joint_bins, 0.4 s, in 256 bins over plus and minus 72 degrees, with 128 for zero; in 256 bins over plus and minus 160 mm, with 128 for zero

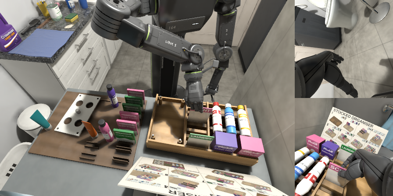R joints 109 29 -125 120 44 -68 142, 522 -75 915, 21 29 -94, 88 -48 5, 0, tips 13 30 105, 13 49 106, 6 36 59, -9 35 53, -18 34 48. L joints 14 14 -108 22 66 -54 137, 83 319 391, -47 -15 -87, 25 -97 3, 81, tips 13 10 103, 18 -89 104, 3 -90 105, -11 -90 102, -24 -88 86. Torso joints 682. Base. Camera 822 -338 1428, -62 12 -78, 24 97 -4

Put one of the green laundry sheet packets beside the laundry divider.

128 128 128 128 128 128 128 38 128 123 128 127 132 128 127 129 130 128 128 129 128 128 128 128 128 128 128 128 128 128 255 128 128 128 128 128 128 128 128 128 128 128 128 128 128 128 128 128 128 128
